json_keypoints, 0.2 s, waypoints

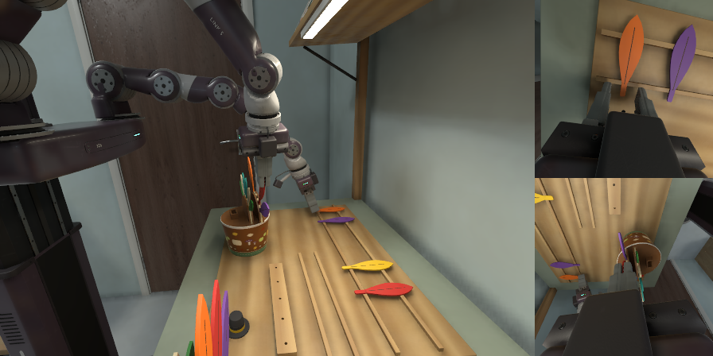R 479 -75 241, -5 25 -97, -98 -21 0, 2. L 650 202 43, 32 0 -95, 0 -100 0, 40. Base. Camera 474 -621 413, 2 96 -30, 100 -5 -6
{"right": {"points": [485.1, -105.5, 357.0, 489.7, -72.6, 241.1, 467.7, -77.4, 241.1]}, "left": {"points": [612.2, 201.8, 156.4, 650.1, 172.0, 42.6, 649.9, 231.7, 42.5]}, "base": [0.0, 0.0, 0.000]}

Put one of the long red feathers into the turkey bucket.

{"right": {"points": [483.8, -102.8, 353.0, 489.9, -69.6, 237.1, 465.1, -74.9, 237.1]}, "left": {"points": [613.4, 202.1, 153.0, 651.5, 172.2, 39.2, 651.3, 232.0, 39.1]}, "base": [0.0, 0.2, 0.000]}
